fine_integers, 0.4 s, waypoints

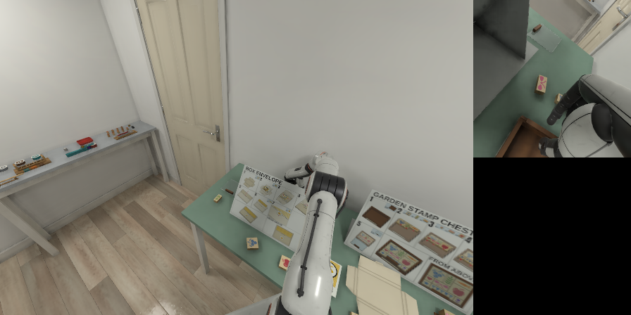R 650 -423 54, -11 -7 -99, 79 60 -13, 13, tips 21 42 177, 23 91 178, 8 62 106, -14 57 94, -30 56 85. Base. Camera 27 128 845, 78 -24 -57, -29 -96 0
65048,-42349,5353,-13726,-27498,1680,1312,2139,4180,17685,2257,9070,17842,820,6175,10566,-1402,5680,9404,-2976,5558,8471,0,0,0

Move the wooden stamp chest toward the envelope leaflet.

64997,-42279,4006,-13727,-27522,1696,1306,2121,4201,17639,2367,9068,17843,720,6175,10566,-1440,5687,9419,-2992,5569,8494,6,5,0
